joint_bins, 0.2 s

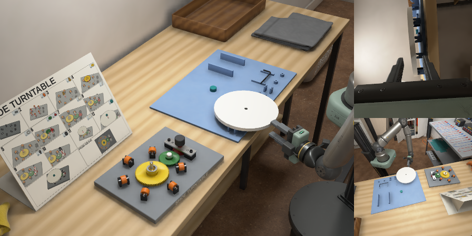R joints -44 58 -18 124 -61 76 84, 398 -53 40, 11 -99 0, 1 0 -100, 39. Torso joints 465. Base. Camera 1254 827 1003, -39 -69 -61, -87 50 -1

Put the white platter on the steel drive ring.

127 129 128 128 127 128 129 90 128 128 128 128
